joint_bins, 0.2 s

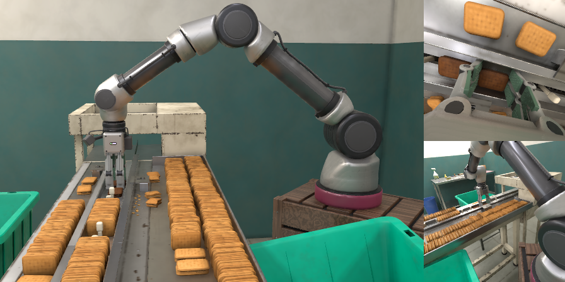R joints 50 44 81 -1 55 -4, 632 -625 19, -1 -1 -100, -71 -71 1, 57. Camera 1402 318 366, -78 -60 -19, -61 79 0

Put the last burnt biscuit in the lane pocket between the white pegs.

128 128 128 128 128 128 163
